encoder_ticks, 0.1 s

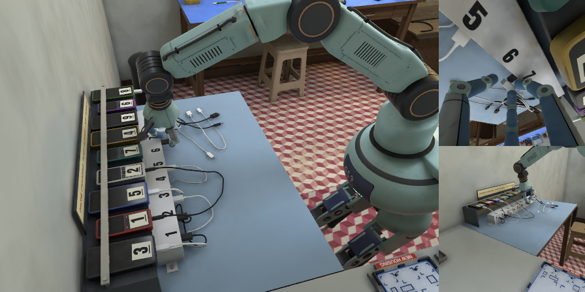R joints 9 40 67 -19 63 70, 585 -173 74, -3 -32 -95, 36 -89 29, 26, tips 0 -36 147, 12 7 147, -12 7 147. Torso joints 203. Base. Camera 615 573 672, -18 -73 -66, -97 25 0
2148,2504,2811,1829,2765,2839,26,0,-36,147,12,7,147,-12,7,147,203,0,0,2048

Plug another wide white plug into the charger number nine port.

2158,2496,2832,1829,2749,2834,26,0,-36,147,11,7,147,-11,7,147,203,0,0,2048
